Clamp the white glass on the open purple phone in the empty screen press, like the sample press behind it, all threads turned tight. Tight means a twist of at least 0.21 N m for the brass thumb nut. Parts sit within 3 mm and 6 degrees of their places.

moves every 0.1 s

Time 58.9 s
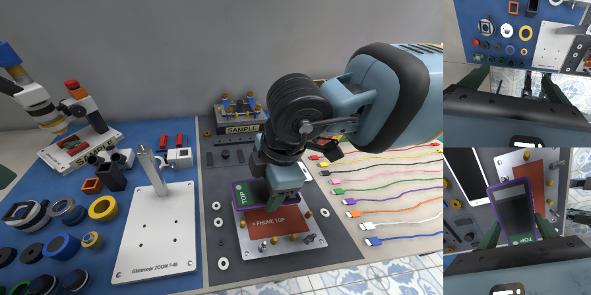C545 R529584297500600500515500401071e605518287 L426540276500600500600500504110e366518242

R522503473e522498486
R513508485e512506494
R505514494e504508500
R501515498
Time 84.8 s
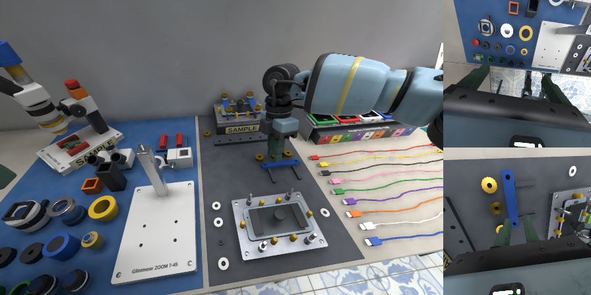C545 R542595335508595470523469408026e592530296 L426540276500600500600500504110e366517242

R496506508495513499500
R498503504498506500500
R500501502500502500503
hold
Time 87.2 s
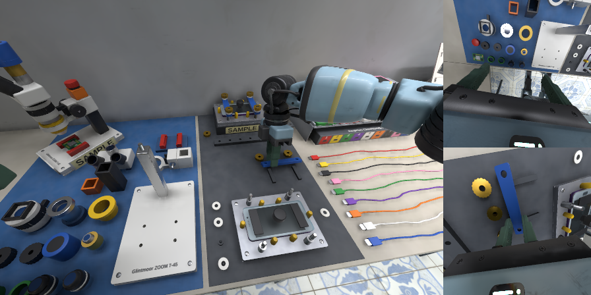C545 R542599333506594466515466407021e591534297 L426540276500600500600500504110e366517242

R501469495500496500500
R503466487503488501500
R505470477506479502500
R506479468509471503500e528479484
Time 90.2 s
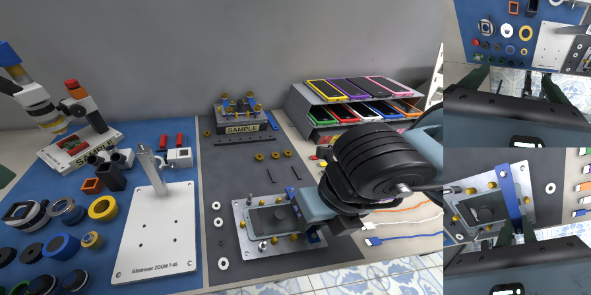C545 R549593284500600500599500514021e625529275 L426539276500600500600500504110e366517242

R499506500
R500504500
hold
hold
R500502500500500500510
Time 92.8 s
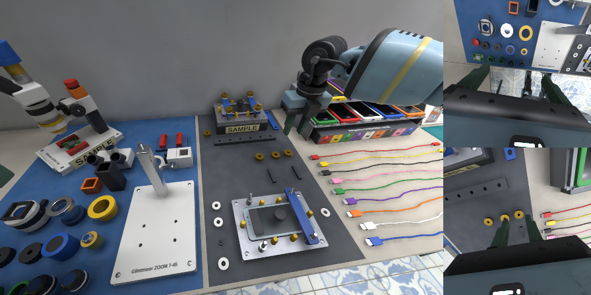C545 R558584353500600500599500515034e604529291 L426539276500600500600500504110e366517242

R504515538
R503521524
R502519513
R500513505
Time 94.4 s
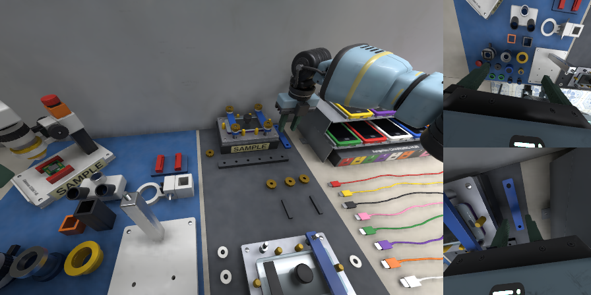C545 R560593365500600500599500515034e594534295 L426539276500600500600500504110e366517241

hold
hold
hold
hold
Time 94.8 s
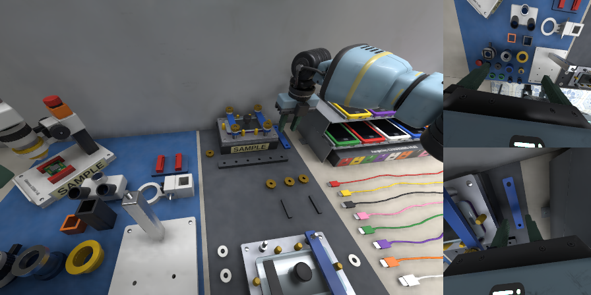C545 R560593365500600501599500515034e594535296 L426539276500600500600500504110e366517242

hold
hold
hold
R499503504
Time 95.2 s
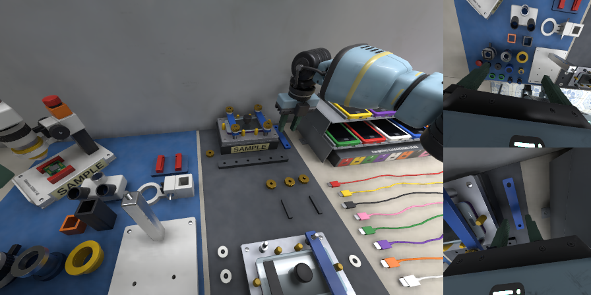C545 R560593366500600501599500515034e594535296 L426539276500600500600500504110e366517242

R498506509
R498507509
R499507506
hold
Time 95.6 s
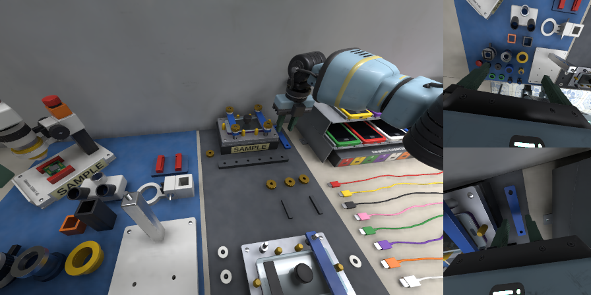C545 R559596369500600501599500515034e589537297 L426539276500600500600500504110e366517242

R500501501
hold
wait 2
R500503500
R499508500499499500500
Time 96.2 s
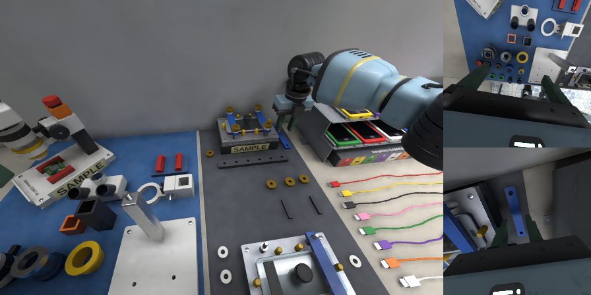C545 R559596369500600501599500515034e589537297 L426539276500600500600500504110e366517242

R499514500
R500518500
R501516500
R500510501
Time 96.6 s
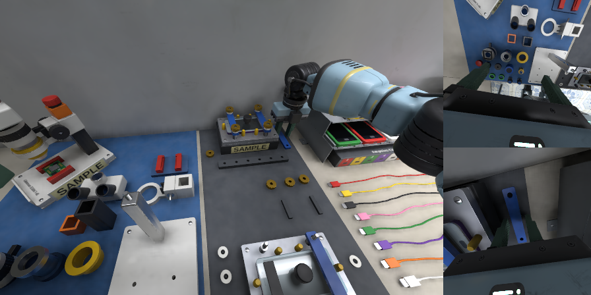C545 R559603369500600500599500516034e588541298 L426539276500600500600500504110e366517242

hold
R499501500
R500500499500500500478
hold
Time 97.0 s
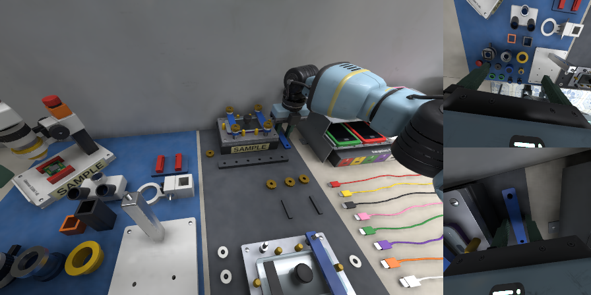C545 R559604369500600500599500516034e588541298 L426539276500600500600500504110e366517242

R500500500
hold
hold
hold
R500494500
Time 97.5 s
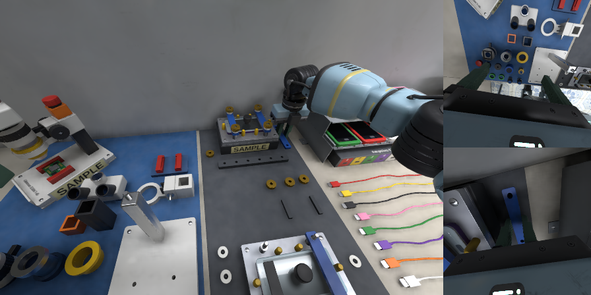C545 R559604369500600500599500516021e588541298 L426539276500600500600500504110e366517242

R500487500
R500476500
R499467497
R497462489
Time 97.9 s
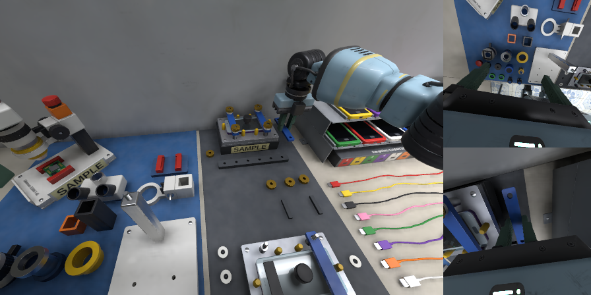C545 R558592368500600500599500516021e589536297 L426539276500600500600500504110e366517242

R495463478
R492472466
R490483456
R488492451
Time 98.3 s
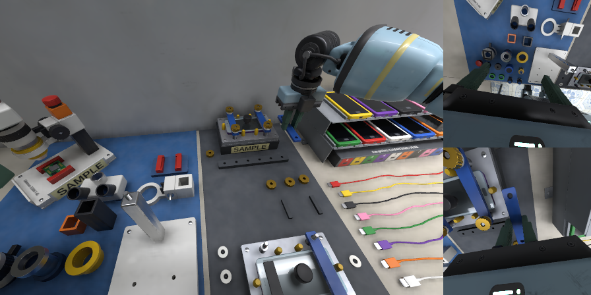C545 R555581352501600501599499516021e601529292 L426539276500600500600500504110e366517242

R487497450
R487500449
R487500449
R487500450
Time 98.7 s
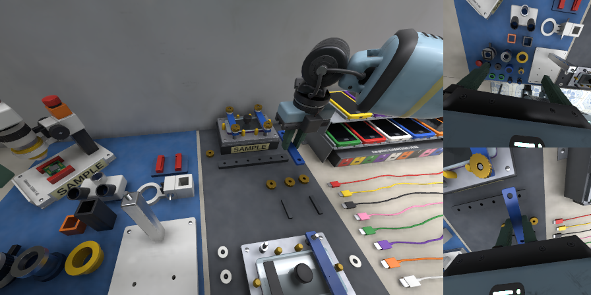C545 R549581330500600501599500516021e612528286 L426539276500600500600500504110e366517242

R487501450
R487501450
R487501450499501500500
R488501452
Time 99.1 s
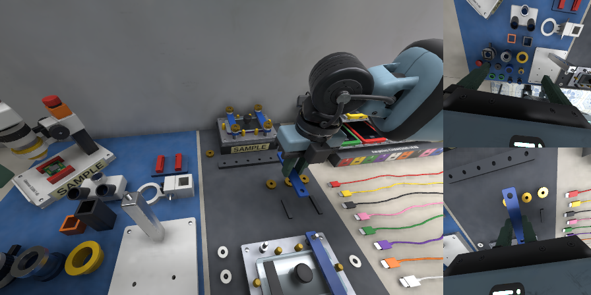C545 R544581308500600500599499515021e616528283 L426539276500600500600500504110e366517242

R489500456
R491500468
R494501480
R497501490
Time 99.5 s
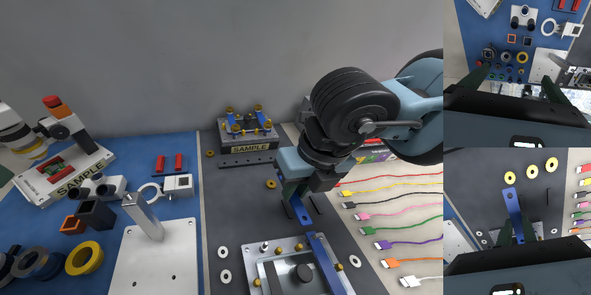C545 R541581295500600500599500515021e617527282 L426539276500600500600500504110e366517242

hold
hold
hold
B496502500
B486506500
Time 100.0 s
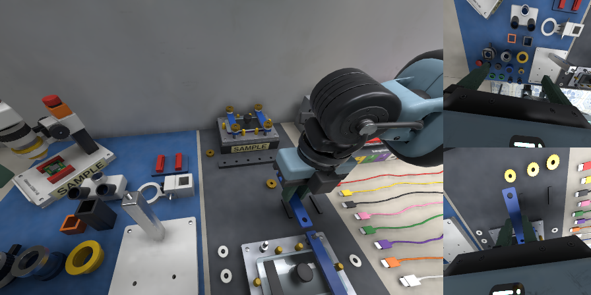C545 R541582295500600499599500515021e617527282 L426539276500600500600500504110e366517242

B472513500
B460519500
B452522500
B450523500
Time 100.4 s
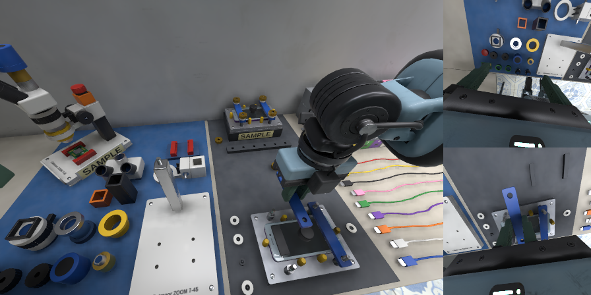C545 R541581295500600500599500515021e618527285 L426539276500600500600500504110e368517245

B455521500
B464517500
B476511500
hold
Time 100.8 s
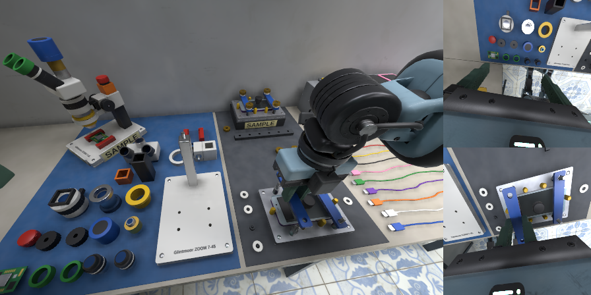C544 R541581295500600500599500515021e618528284 L426539276500600501600500504110e367517243

R502501503
hold
hold
hold
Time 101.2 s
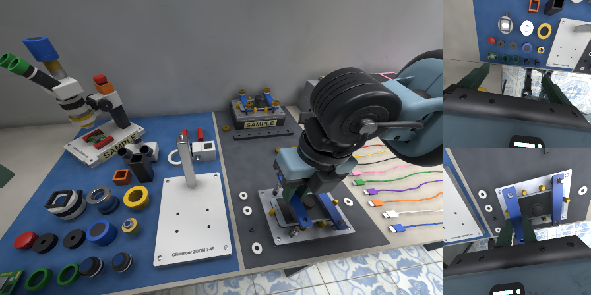C545 R541581295500600500599500515021e617527282 L426539276500600500600500504110e366517242

hold
hold
hold
hold
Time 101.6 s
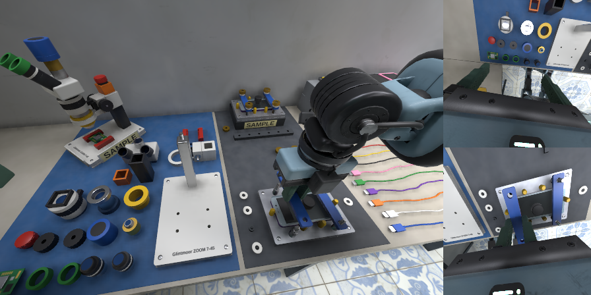C545 R541581295500600500599500515021e617527282 L426539276500600500600500504110e366517242

hold
R499503499
R499506498
R499507498
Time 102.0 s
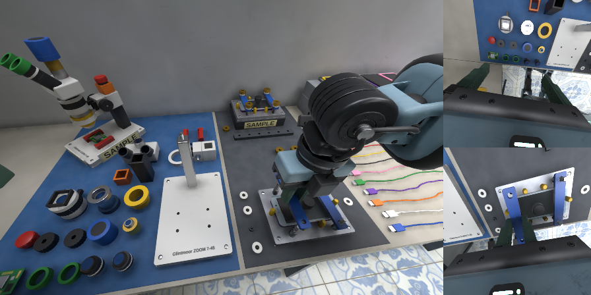C545 R541583295500600500599500515021e617528282 L426539276500600500600500504110e366517242

R499507499
R500507500
R500507500
R500506500
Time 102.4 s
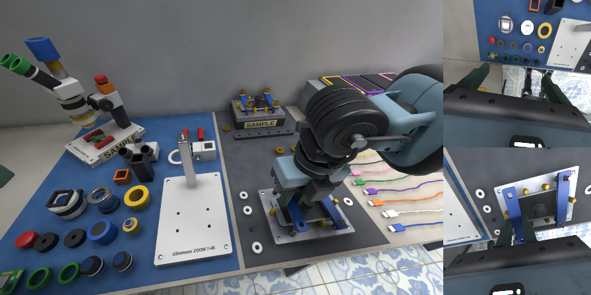C545 R540586294500600500599500515021e617530283 L426539276500600500600500504110e366517242

R500504500
R500502500
R500501500
hold
hold
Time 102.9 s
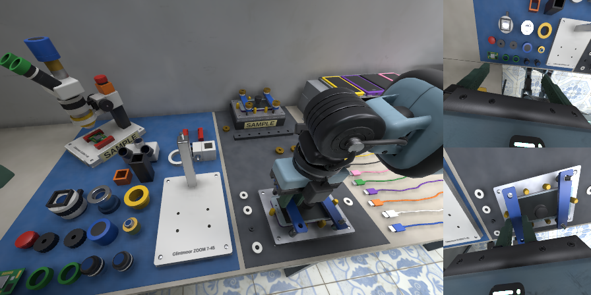C545 R540587294500600500599500515021e617531283 L426539276500600500600500504110e366517242

hold
R501501501
R501503502
R501505501
R500507500
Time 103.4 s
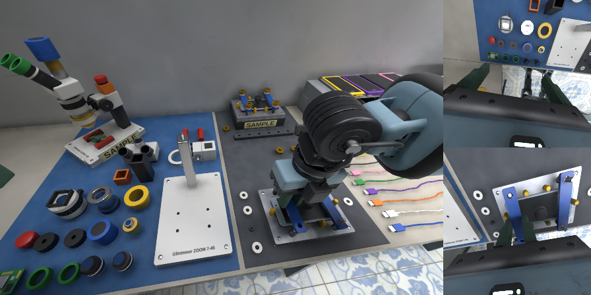C545 R541588295500600500599500515021e617531283 L426539276500600500600500504110e366517242

R500509500
R500511500
R500510500
R500508500
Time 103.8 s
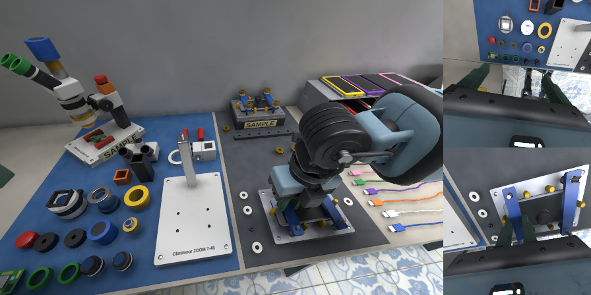C545 R541593295500600500599500515021e617534283 L426539276500600500600500504110e366517242

R500506500501501500500
R500506500
R500505500
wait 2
R500503500
R500500500
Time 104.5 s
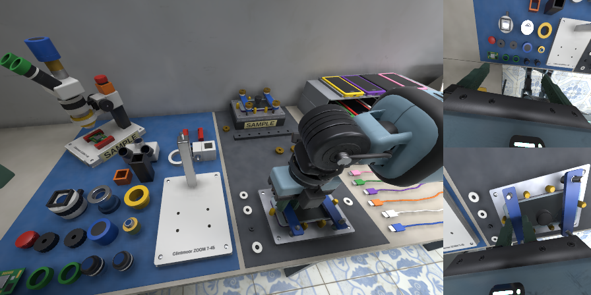C545 R541593295500600500599500514021e617534283 L426539276500600500600500504110e366517242

R500498500
R500496500500500500500
R500496500
R500498500
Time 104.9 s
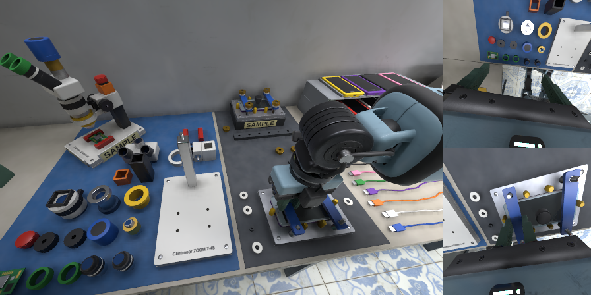C545 R541592295500600500599500514021e617534283 L426539276500600500600500504110e366517242

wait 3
R500500500500501500500
hold
R500501500500501500500
R500502500
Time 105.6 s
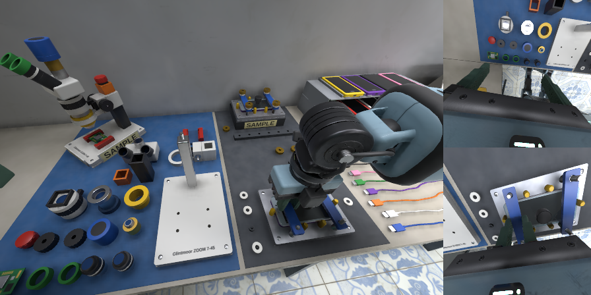C545 R541592295500600500599500513021e617534283 L426539276500600500600500504110e366517242

R500504500
R500505500e501500500
R500505500e501500500
hold
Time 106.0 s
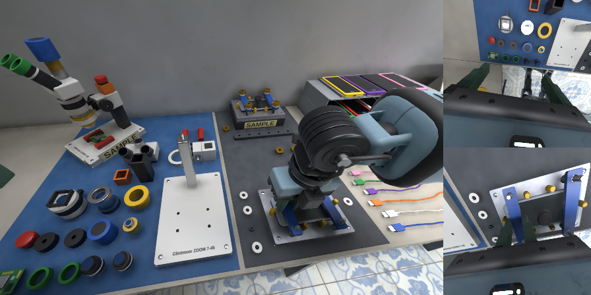C545 R541594295500600501599500513021e617534283 L426539276500600500600500504110e366517242

hold
R501503500
hold
hold
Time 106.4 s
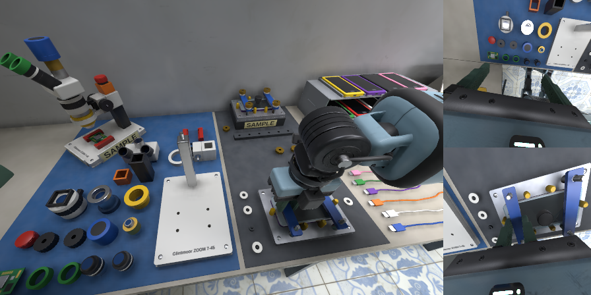C545 R541594295500600501599500513021e617534283 L426539276500600500600500504110e366517242

R501502499499500500510
R500502499499500500507
hold
R500501500
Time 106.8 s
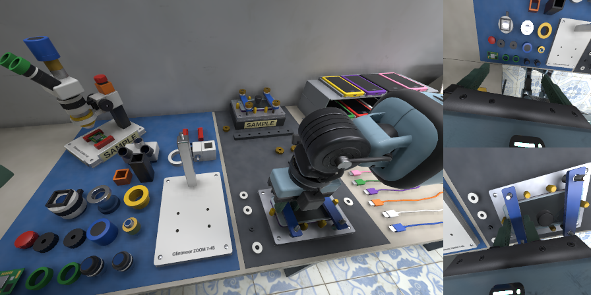C545 R541594295500600501599500513028e617534283 L426539276500600500600500504110e366517242

hold
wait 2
R500494500
R499489501
R492489504
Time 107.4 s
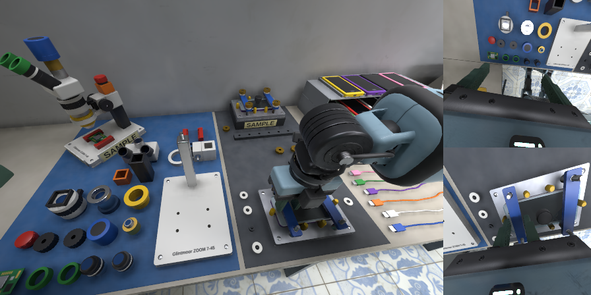C545 R541593295500600500599500513028e617533283 L426539276500600500600500504110e366517242

R483492509500500500504
R471496516
R462500521500499500500e463496522
R461506521e462499520
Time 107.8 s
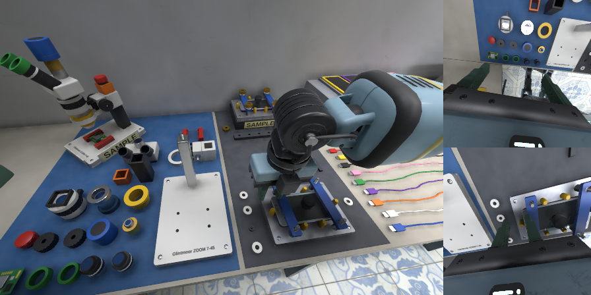C545 R529590301500600500599500514032e605532290 L426539276500600500600500504110e366517242

R466511519500499500500e467503516
R477512512e478505510
R489511506e490507505
R496505503
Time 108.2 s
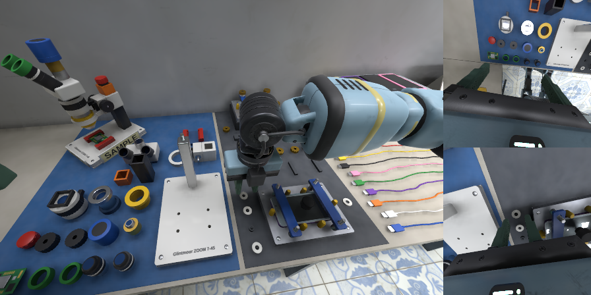C545 R518595307500600500599500515032e594534295 L426539276500600500600500504110e366517242

hold
hold
hold
hold
R500504500
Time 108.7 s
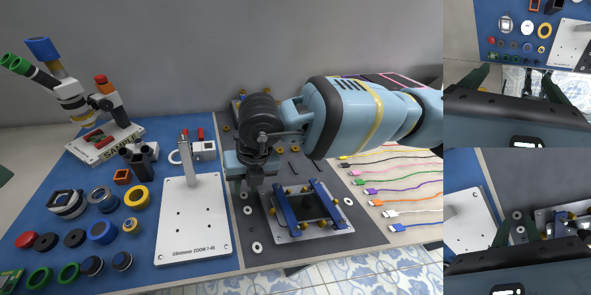C545 R518595307500600500599500515032e594534295 L426539276500600500600500504110e366517242

R500507500
R500512500
R500515501
R500513501
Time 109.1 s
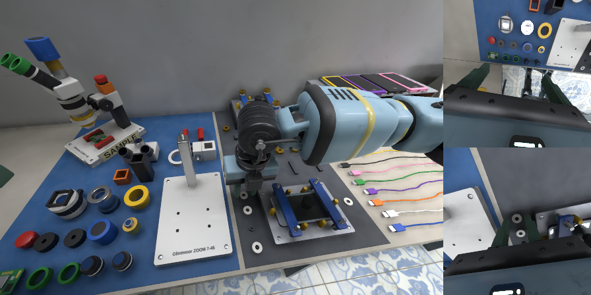C545 R518600307500600500599500515032e594537296 L426539276500600500600500504110e366517242

R499509500
hold
R500501500
R501500500500500500483
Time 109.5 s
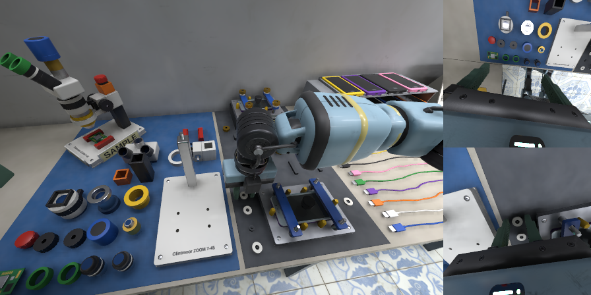C545 R518603307500600500599500515032e594538296 L426539276500600500600500504110e366517242

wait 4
R500500500500500500490
hold
hold
R500494500
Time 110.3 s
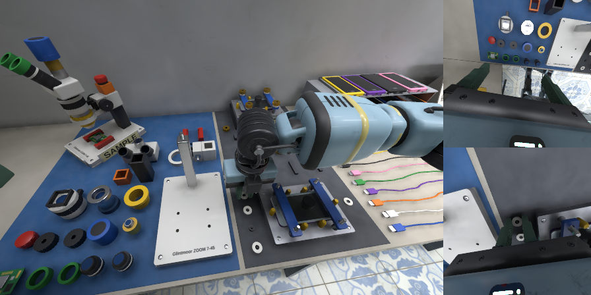C545 R518602307500600500599500515020e594538296 L426539276500600500600500504110e366517242

R500487500
R501476500
R504467500
R514467500
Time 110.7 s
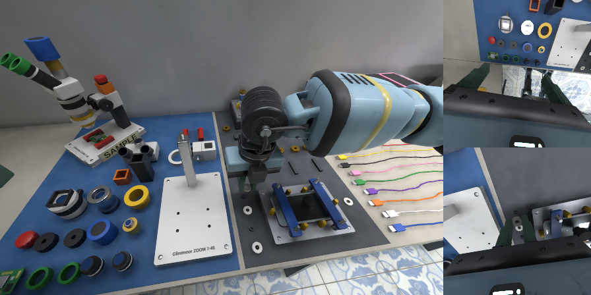C545 R520591307500600500599500515020e595533295 L426539276500600500600500504110e366517242

R525473500
R536484501e532490483
R541493501
R533498501
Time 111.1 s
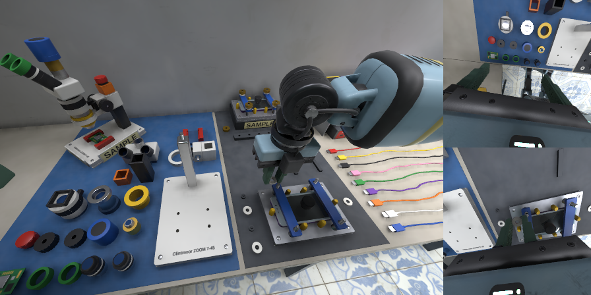C545 R535585308500600500599500514020e608529288 L426539276500600500600500504110e366517242

R521501501
R509504501
R502506500
R500506500
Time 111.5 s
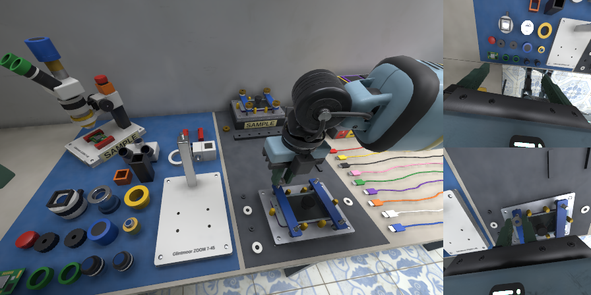C545 R539587308500600500599500515020e613531286 L426539276500600500600500504110e366517242

R500505500
R500503500
hold
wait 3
R500502500
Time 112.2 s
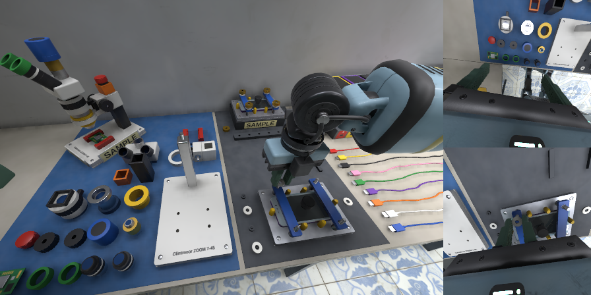C545 R539588308500600500599500515020e613532286 L426539276500600500600500504110e366517242

R500503500
R500505500
R500507501
R500509501
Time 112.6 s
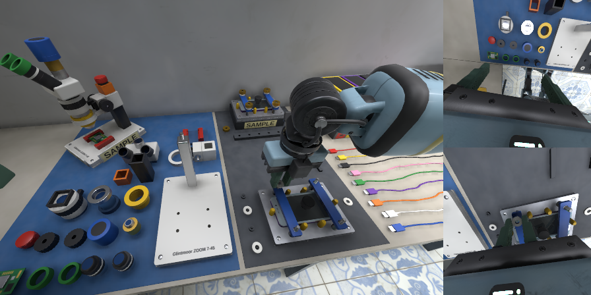C545 R539590308500600500599500515020e613533286 L426539276500600500600500504110e366517242

R500509500
R500507500
R500505500
R500503500
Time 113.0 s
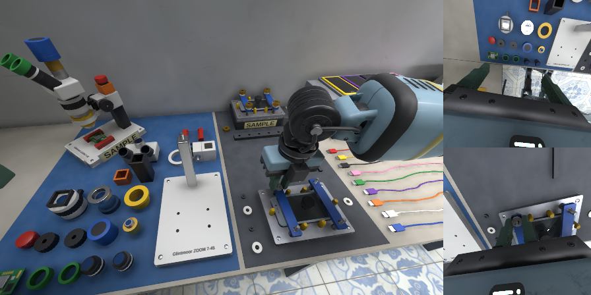C545 R539593308500600500599500515020e613534286 L426539276500600500600500504110e366517242

hold
hold
R500502500500500500510
R500502500500500500507
R500501500
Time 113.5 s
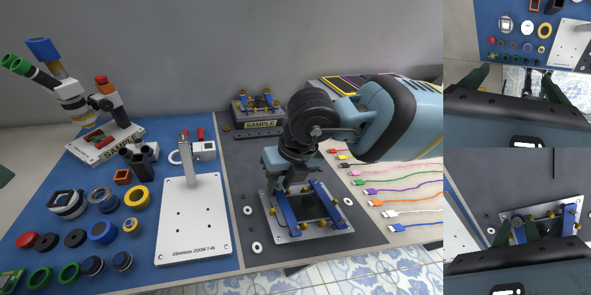C545 R539593308500600500599500515027e613535286 L426539276500600500600500504110e366517242

hold
hold
hold
R500493500
R500486500
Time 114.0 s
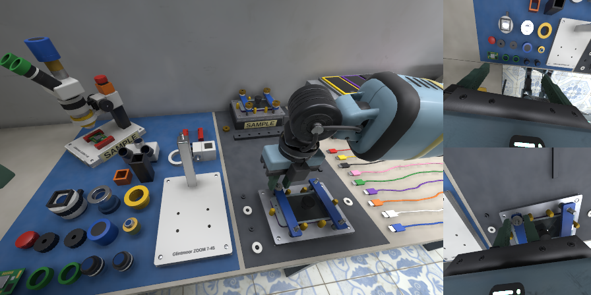C545 R539591308500600500599500515027e613534286 L426539276500600500600500504110e366517242

R499483499
R496483498500500500503
R487489493e490491506
R476497486500500500504e481493510
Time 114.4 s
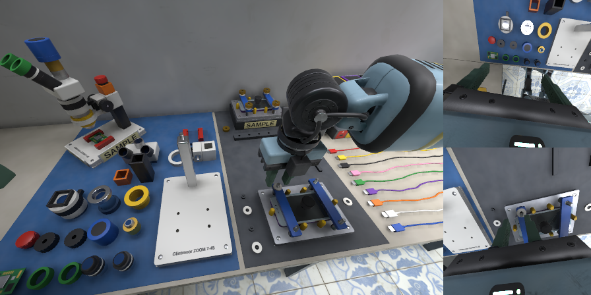C545 R535586306500600500599500515032e611531287 L426539276500600500600500504110e366517242

R465503480e473496515
R461508477e467499517
R470516482
R481522489
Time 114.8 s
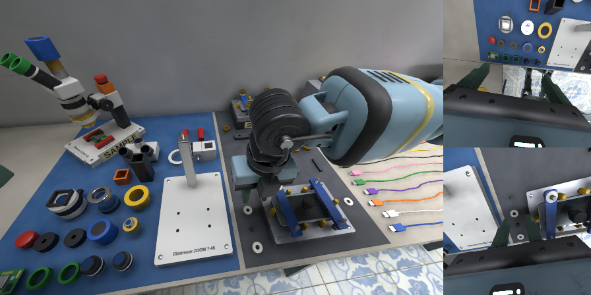C545 R522589298500600501599500515032e599530293 L426539276500600500600500504110e366517242

R492520495
R498514499
R500506500
R500502500
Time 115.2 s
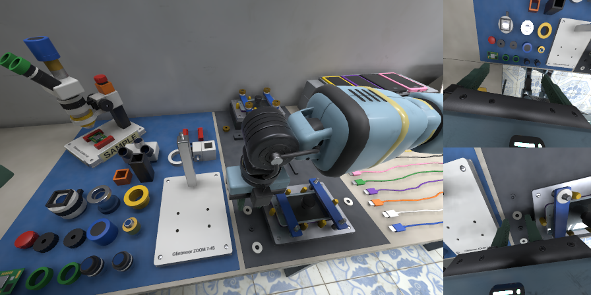C545 R519595297500600500599500515032e596534295 L426539276500600500600500504110e366517242

hold
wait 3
R500503500499500500500
R500507500
R500512500
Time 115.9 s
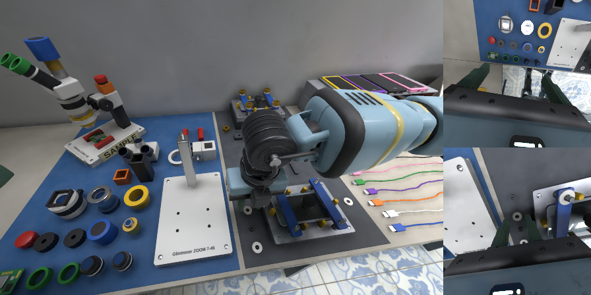C545 R519597297500600499599500515032e597535295 L426539276500600500600500504110e366517242

R500515500
R500513500
R500509500
hold
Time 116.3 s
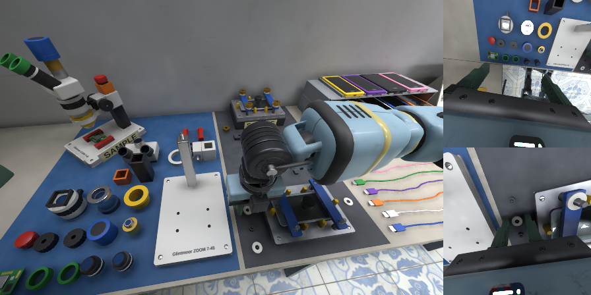C545 R519602297500600500599500515032e596538295 L426539276500600500600500504110e366517242

hold
R500500500500500500482
hold
hold
